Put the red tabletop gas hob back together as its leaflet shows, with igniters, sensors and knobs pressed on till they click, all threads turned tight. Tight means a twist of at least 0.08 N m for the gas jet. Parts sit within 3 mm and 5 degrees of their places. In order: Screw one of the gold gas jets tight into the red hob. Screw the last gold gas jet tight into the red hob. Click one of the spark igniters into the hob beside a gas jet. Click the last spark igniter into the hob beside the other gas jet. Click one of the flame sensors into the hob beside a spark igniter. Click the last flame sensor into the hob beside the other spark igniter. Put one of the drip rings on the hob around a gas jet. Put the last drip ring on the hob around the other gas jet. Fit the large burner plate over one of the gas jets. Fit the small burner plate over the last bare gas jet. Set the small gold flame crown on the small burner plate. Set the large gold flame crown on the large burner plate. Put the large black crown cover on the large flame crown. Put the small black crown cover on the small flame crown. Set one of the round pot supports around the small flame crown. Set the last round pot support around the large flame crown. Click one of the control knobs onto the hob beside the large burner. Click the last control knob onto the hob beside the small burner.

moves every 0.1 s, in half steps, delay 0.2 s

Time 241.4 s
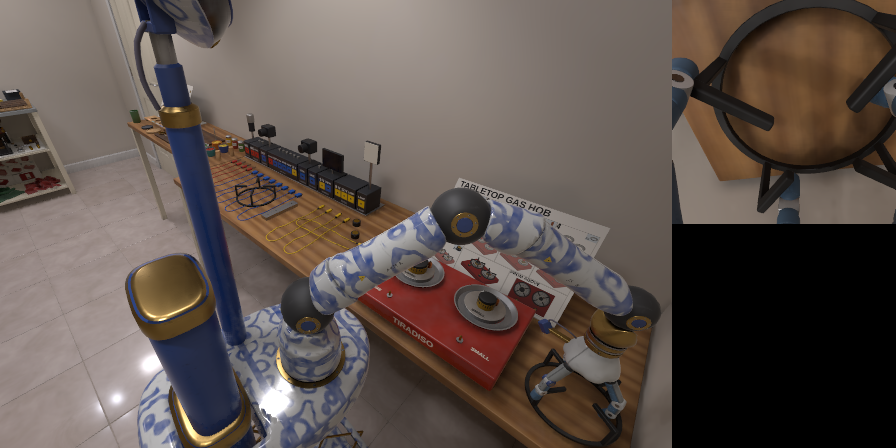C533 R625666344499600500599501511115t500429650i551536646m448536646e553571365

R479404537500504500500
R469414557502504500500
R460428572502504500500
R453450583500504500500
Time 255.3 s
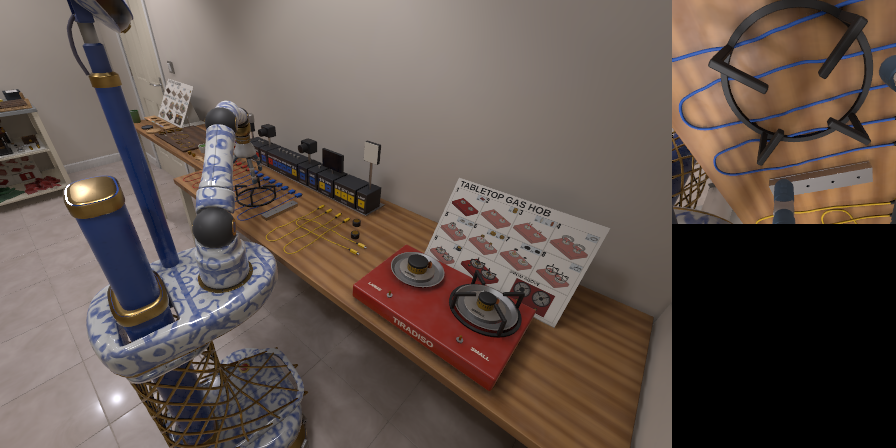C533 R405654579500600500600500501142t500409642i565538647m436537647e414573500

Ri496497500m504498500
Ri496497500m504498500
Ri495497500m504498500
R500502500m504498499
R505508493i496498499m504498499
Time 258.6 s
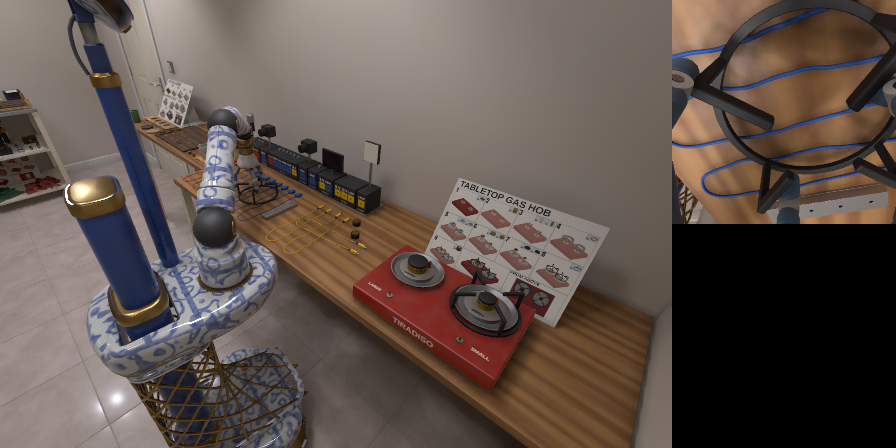C533 R407664577500600500600500501115t500429650i552536646m448536646e415574501

R541408462500524500500
R557420448500526500500
R568436440500526498500
R578454433498526498500
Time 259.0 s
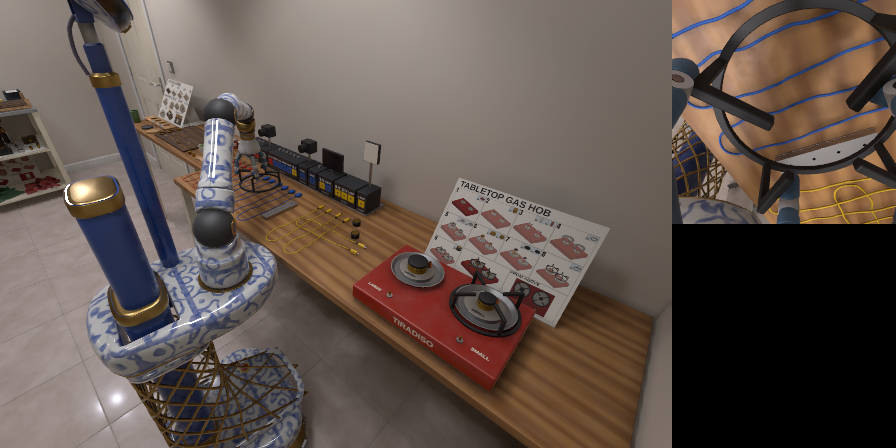C533 R413646571499600500599501486115t500429650i552536646m448536646e417565493

R581466430498526498500
R583478428498526500500
R583488426498524500500
R585494426498524498500
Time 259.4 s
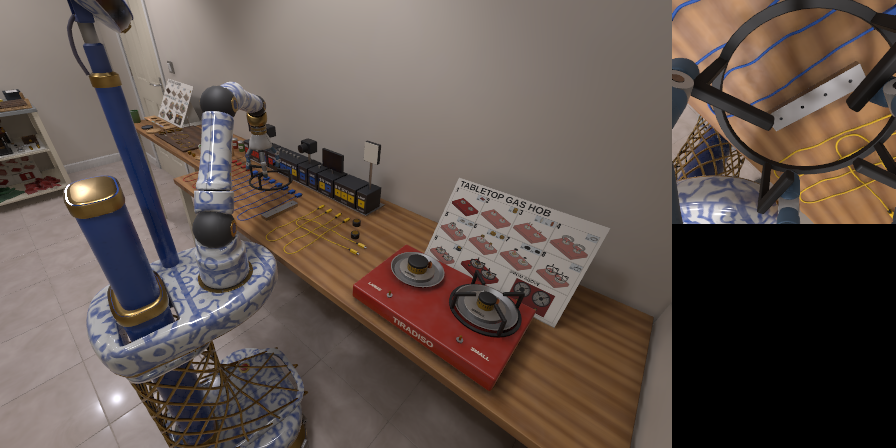C533 R429637558500600501595501468115t500429650i552536646m448536646e421554480

R585496426498526498500
R585496426498526498500
R585498426498526498500
R585498426498526498500
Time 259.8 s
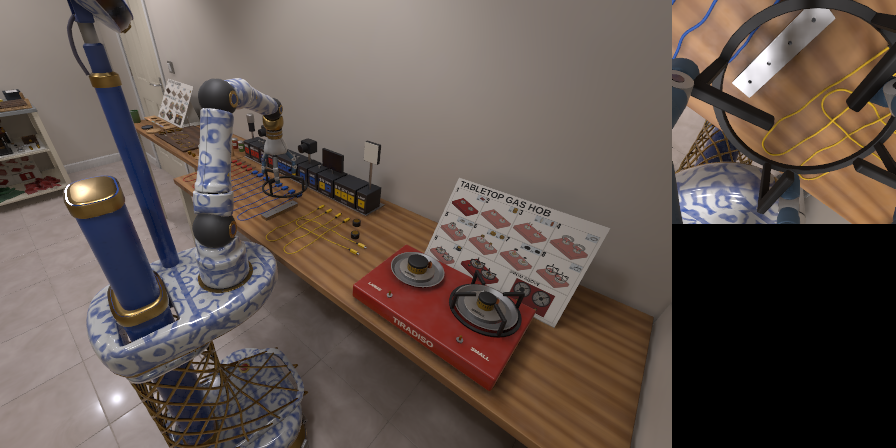C533 R447636542499600501587501451115t500429650i551536646m448536646e425548469

R585498426500526498500
R585496426500526500500
R585496426498524500500
R585498428498524498500
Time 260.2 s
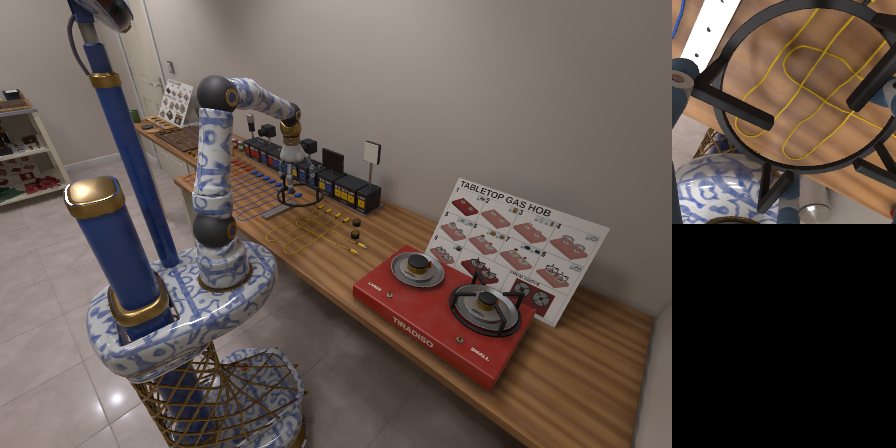C533 R465636527500600501577501436115t500429650i551536646m448536646e428544460

R583498428498526498500
R583496426498526498500
R585496426498526498500
R585498426498526498500
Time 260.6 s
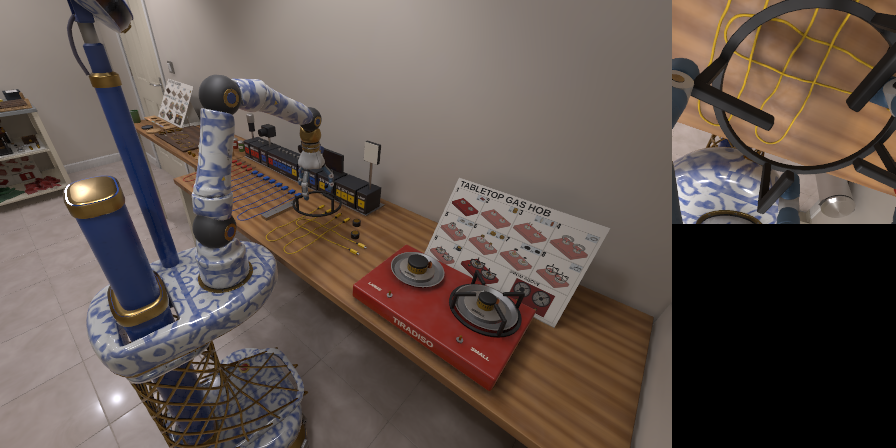C533 R482636512499600501563501423115t500429650i551536646m448536646e432543455

R583498426498526498500
R583496426500524498500
R583496428500524498500
R583498426498526498500
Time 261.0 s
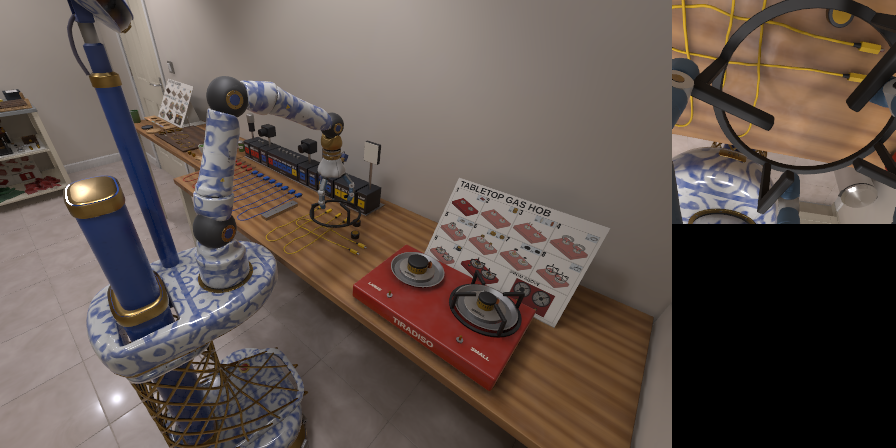C533 R500636496499600500548501412115t500429650i551536646m448536646e436544454

R585498428498526498500
R585496426498526498500
R583496426498526498500
R583496428500524498500
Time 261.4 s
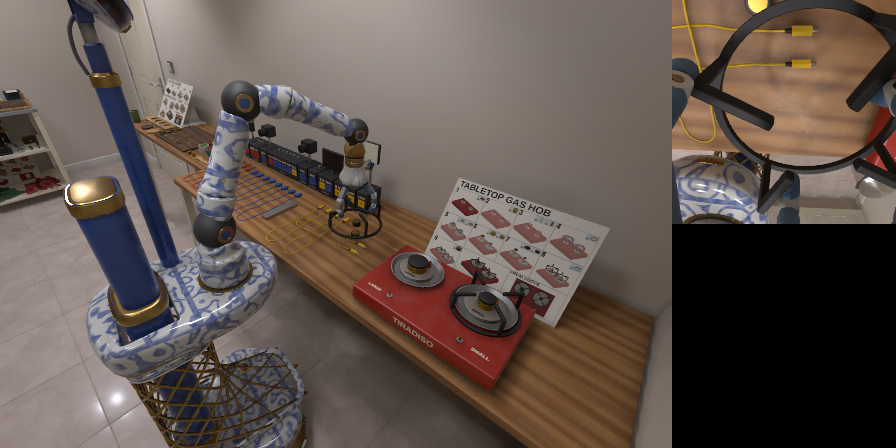C533 R518636481499600501531501405115t500429650i552536646m448536646e444546455

R583498428500524498500
R579498430500526498500
R570498436498524498500
R556496450498518498500
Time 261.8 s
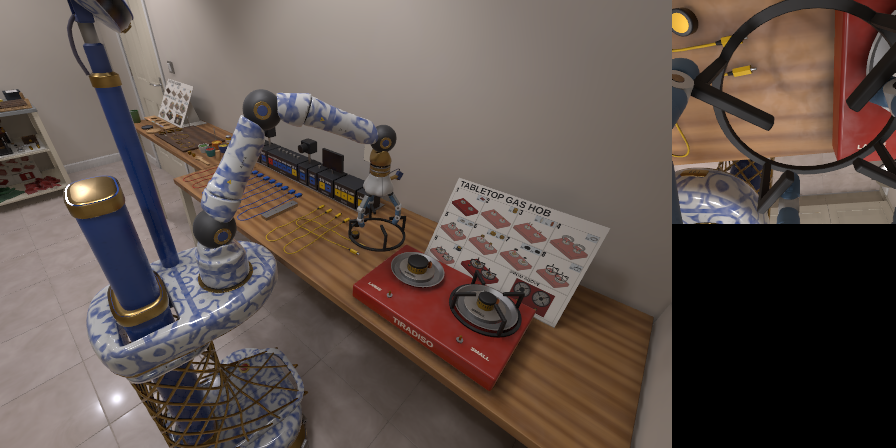C533 R535636466499600501513501401115t500429650i551536646m448536646e456551456

R539496464500512498500
R521496479
R511496490
R504498497
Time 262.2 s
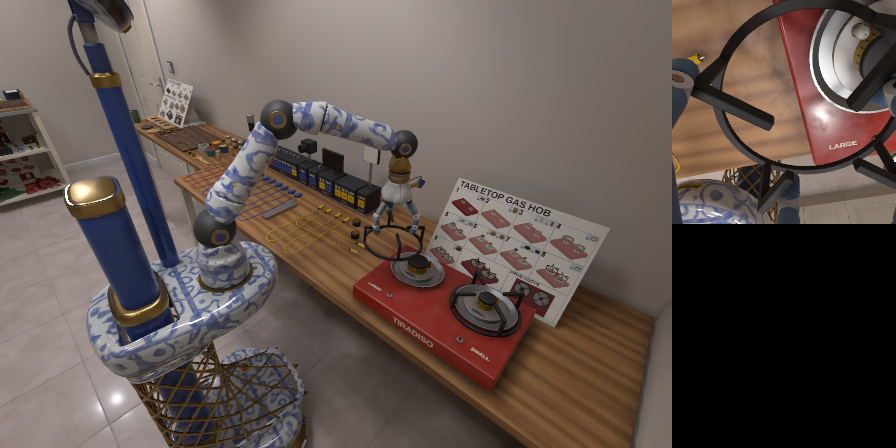C533 R546636457499600501501501400115t500429650i551536646m448536646e466557455

hold
hold
hold
R500496500498500500500
hold
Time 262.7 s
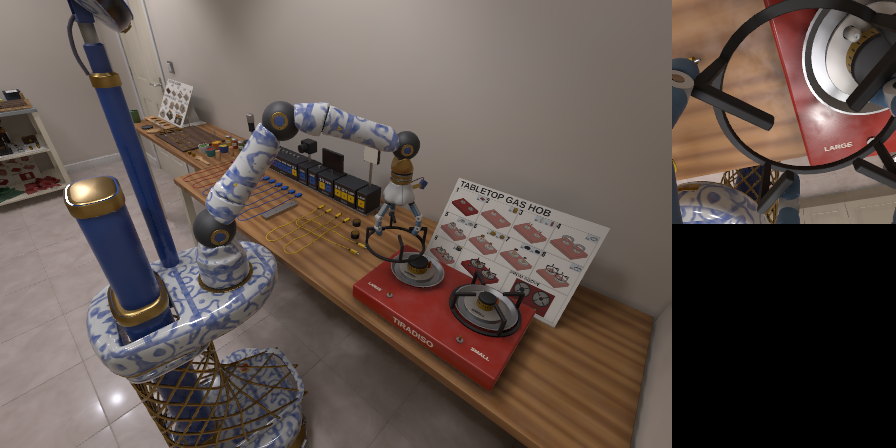C533 R547636455500600501501501400115t500429650i551536646m448536646e467558455

B501496500
B504484500
B508469500
B510459501
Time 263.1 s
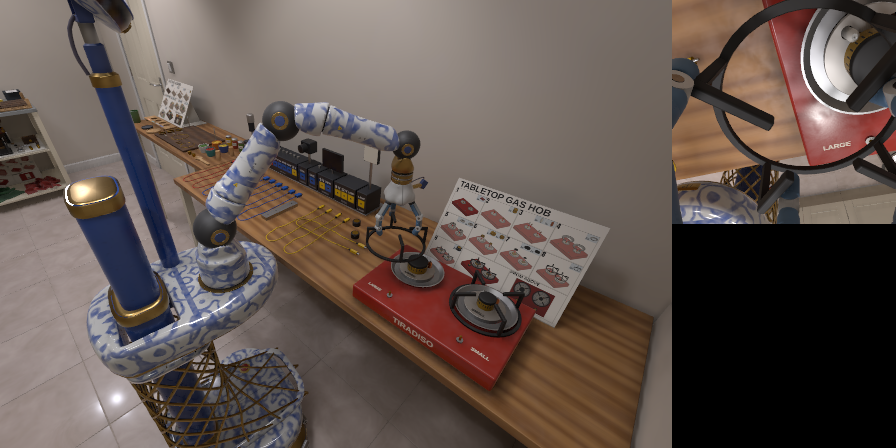C533 R548636455500600500501500400115t500429650i551536646m448536646e468558455

B510458501
B508467500
B504482500
hold
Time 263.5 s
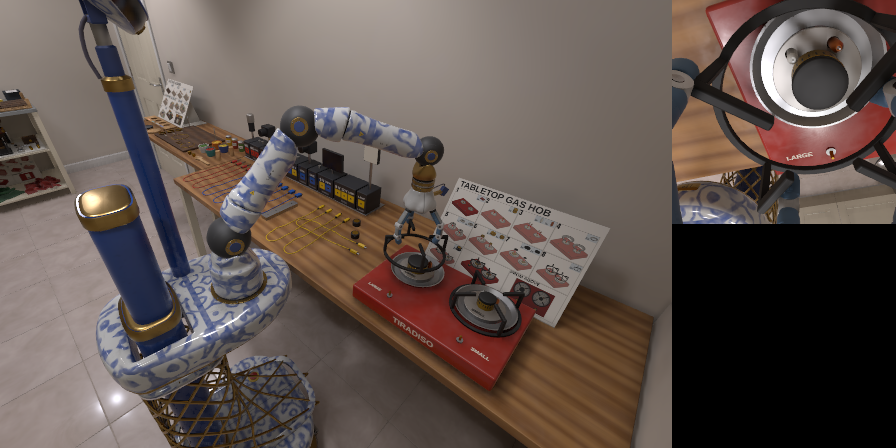C533 R561636444500600500501500400115t500429650i551536646m448536646e479558445

hold
hold
hold
hold
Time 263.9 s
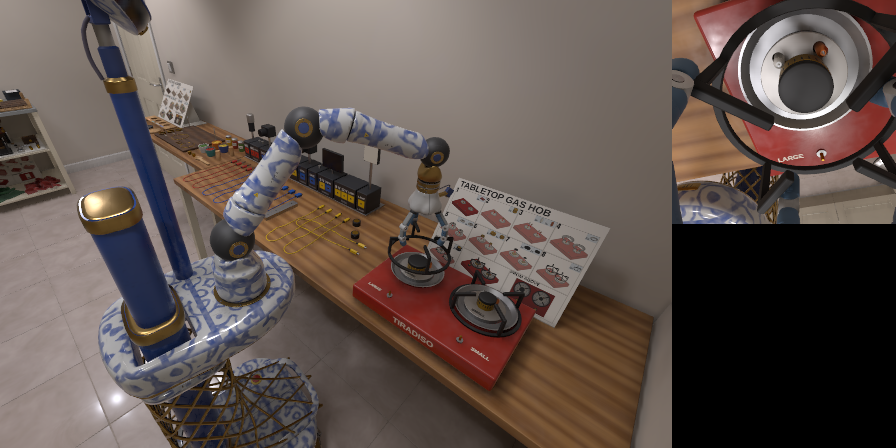C533 R563636443500600500501500400115t500429650i551536646m448536646e483558442

hold
hold
R500504498
R500512498
R502514498
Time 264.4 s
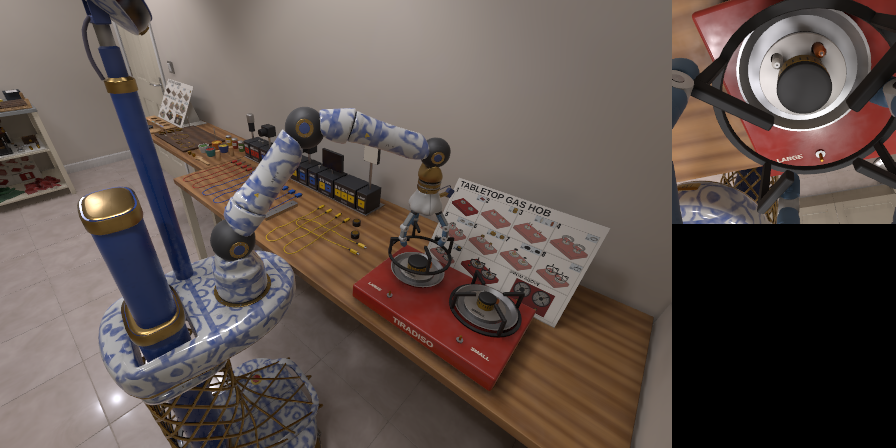C533 R563636443500600500501500400115t500429650i551536646m448536646e483558442

R502508498
R500502498
hold
hold
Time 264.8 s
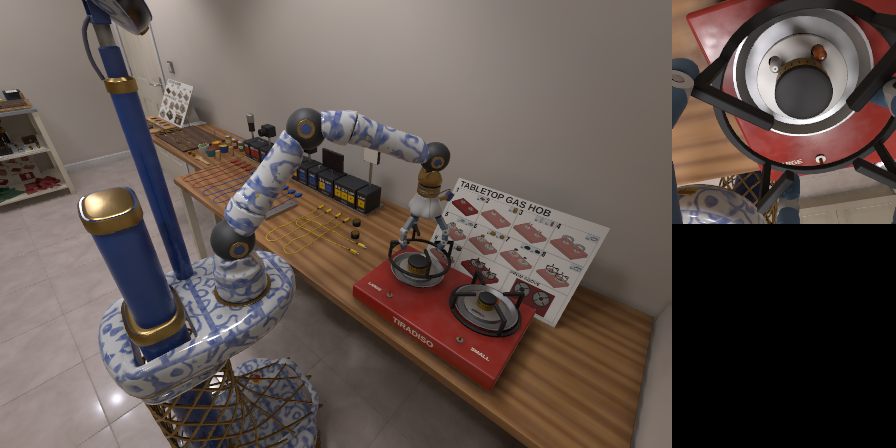C533 R563639442500600500501500400115t500429650i551536646m448536646e484558442

R501516504500500498500
R503536508501500496500
R503544508
R500538502
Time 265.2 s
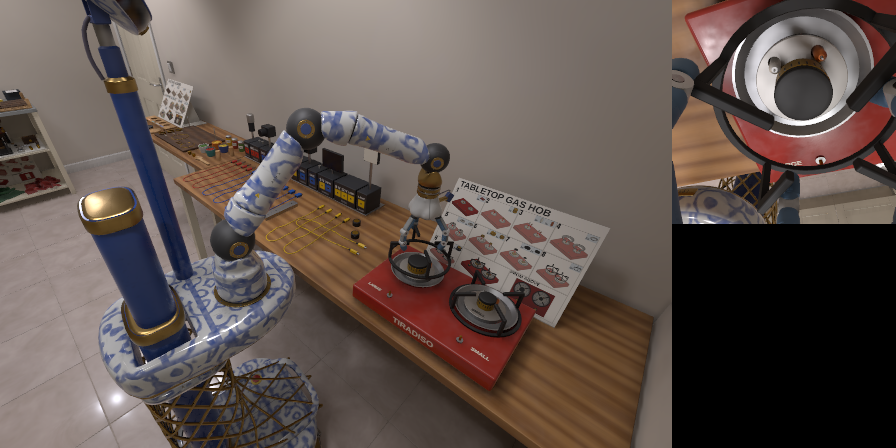C533 R563641442500600500501500400115t500429650i551536646m448536646e484559443

R500530500
R500524500
R500518500
R500512500
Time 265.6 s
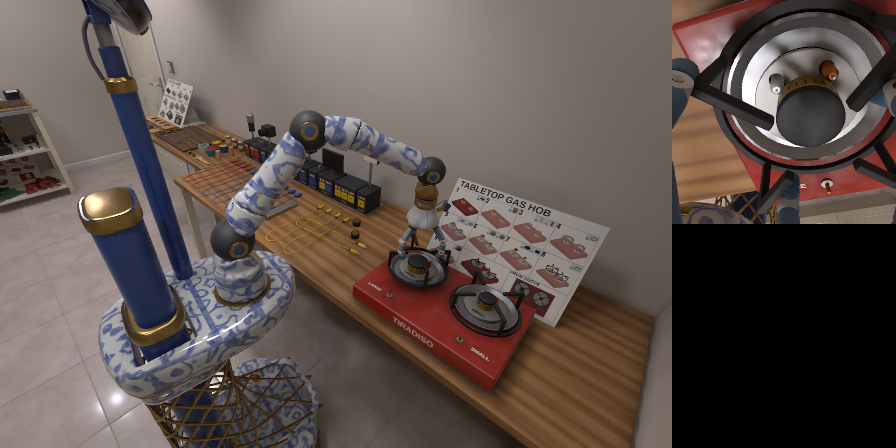C533 R564649443501600501501501400115t500429650i551536646m448536646e486560444

R498508500
R498506500
hold
hold
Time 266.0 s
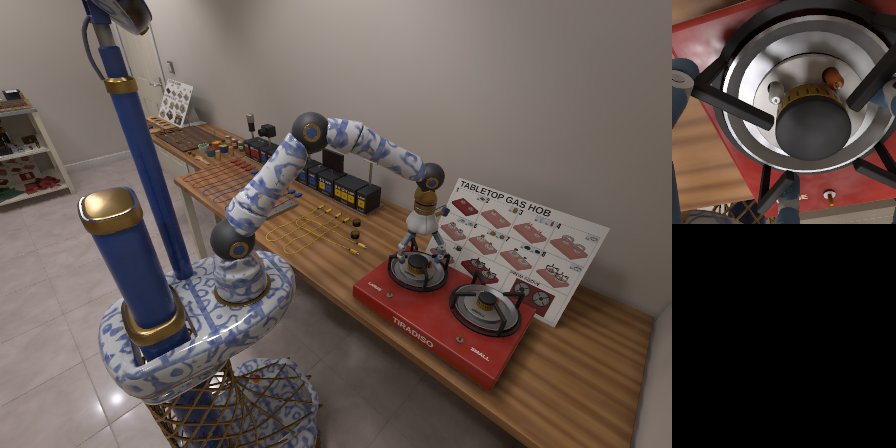C533 R564653443501600501501501400115t500429650i551536646m448536646e486561444

Rt500506502i505503500m495503500
Rt500490497i507503500m493503500
Rt500489497i509503500m492503500
Rt500487495i511502499m490502499
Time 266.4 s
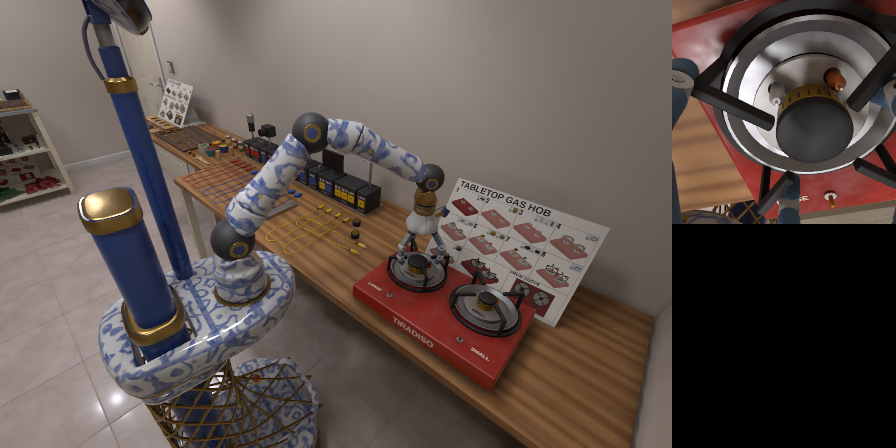C533 R564654443501600501501501400118t500429650i553538646m447538646e487561444

R500502500t500492497i508503499m492503499
Rt500493498i506503500
Rt500495498i505501500m496501500
Rt500495497i505500500m496500500
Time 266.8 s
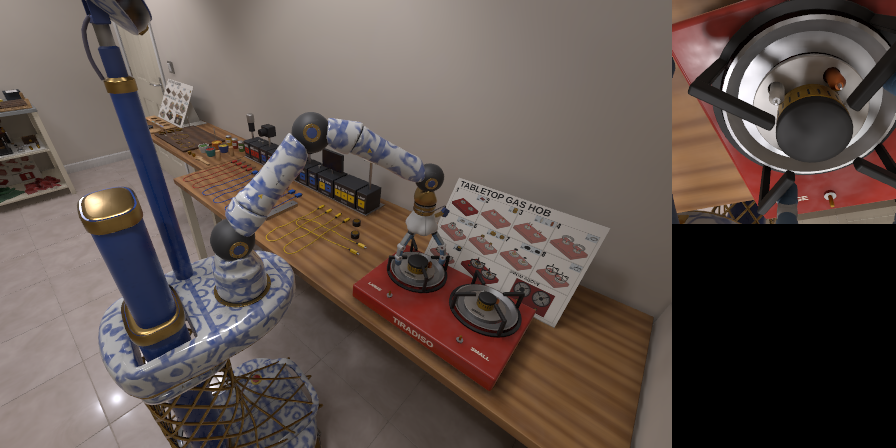C533 R564654443501600501501501400142t500415646i564541646m436541645e487561444

Ri506500499m496499500
Rt500498498i506501499m496500500
Ri505502499m496501500
Ri505502498m496501499
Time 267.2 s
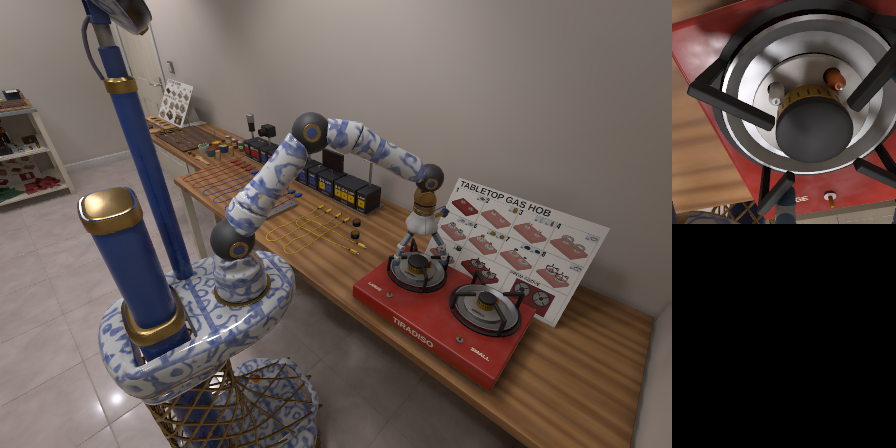C533 R564654443501600501501501400142t500409643i570542645m432541645e487561444

R500498500m495502499
R500492500m495502498
R500484498
R500472498
R500462500
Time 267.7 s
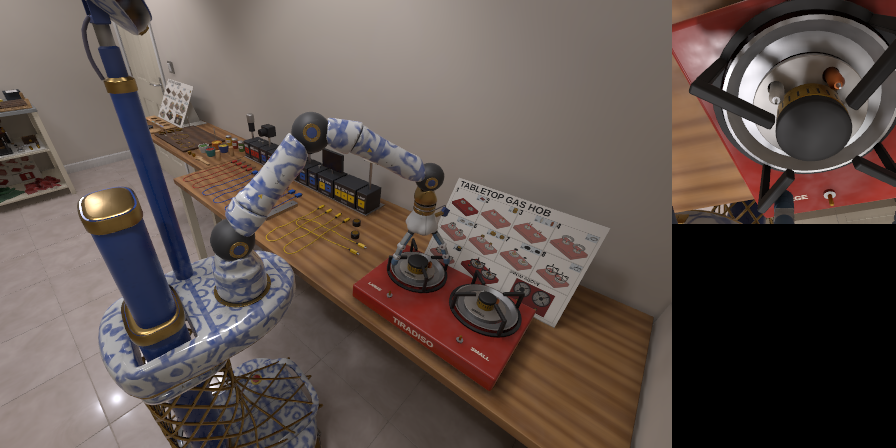C533 R564653443502600501501501400142t500409642i577544643m424544644e486561444

R500456500
R498456500
R500472500
hold
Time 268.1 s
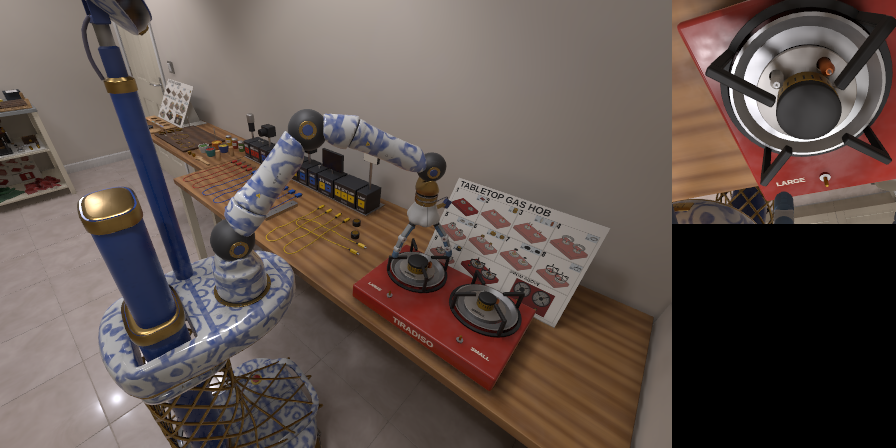C533 R564645443502600501501501400142t500409642i577545643m423544643e484559443

R500500500
hold
R496498503500496500500t500508504i496498502m504498502
R489490512500482500500t500514505i491495504m509495504
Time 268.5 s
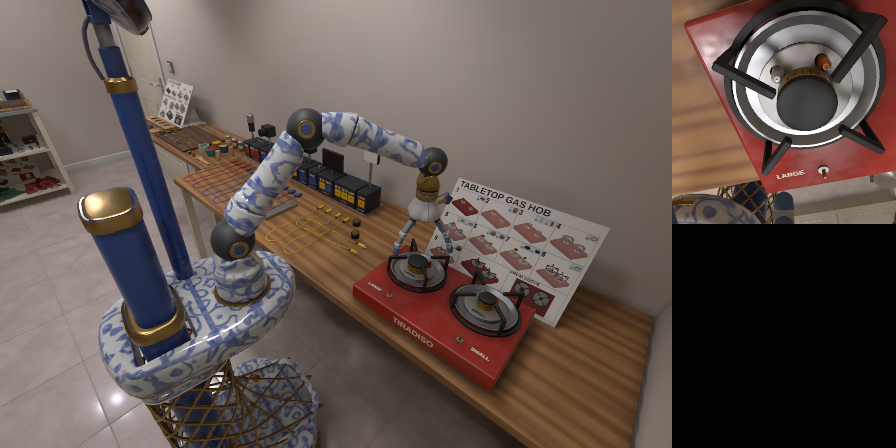C533 R564642443502600501501501400142t500409642i577545643m423544643e484559443

R479482523500466500500t500515503i488493503m512493503
R463482539500450500500t500509501
R449486555500440500500t500503500i491495500m509495500
R433492572500434500500t500499500i490494500m510494500
